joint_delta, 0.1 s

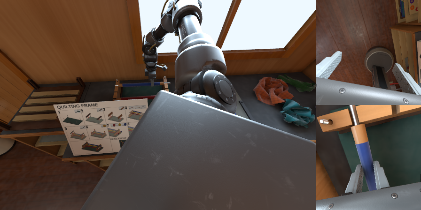R joints -58 118 7 89 -36 15 82, 399 -633 106, 0 -1 -100, -52 86 0, 23. L joints 135 33 -131 94 -75 36 142, 538 332 418, 0 0 -100, 0 -100 0, 110. Torso joints 862. Base. Head -64 53. Camera 82 -68 700, 26 -55 -80, -90 -44 0

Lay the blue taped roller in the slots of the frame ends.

R486501506491508507499477 L499499500499500500500500 B500500500
